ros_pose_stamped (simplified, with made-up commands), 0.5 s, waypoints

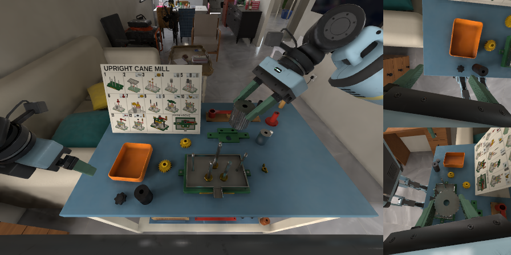R 466 -141 274, -17 62 -76, 96 27 1, 55. L 342 311 184, 16 -2 -99, -18 -98 -1, 110. Base. Head 0 48. Camera 185 0 509, 67 0 -74, 0 -100 0
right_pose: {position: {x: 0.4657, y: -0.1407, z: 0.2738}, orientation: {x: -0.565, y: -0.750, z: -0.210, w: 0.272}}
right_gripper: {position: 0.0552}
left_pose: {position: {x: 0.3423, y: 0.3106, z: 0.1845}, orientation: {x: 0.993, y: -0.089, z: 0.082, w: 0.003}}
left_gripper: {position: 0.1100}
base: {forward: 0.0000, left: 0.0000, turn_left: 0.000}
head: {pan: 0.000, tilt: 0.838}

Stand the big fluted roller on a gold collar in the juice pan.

right_pose: {position: {x: 0.4295, y: -0.0983, z: 0.2744}, orientation: {x: -0.289, y: -0.893, z: -0.113, w: 0.326}}
right_gripper: {position: 0.0451}
left_pose: {position: {x: 0.3418, y: 0.3108, z: 0.1851}, orientation: {x: 0.993, y: -0.089, z: 0.082, w: 0.004}}
base: {forward: 0.0001, left: -0.0001, turn_left: 0.000}
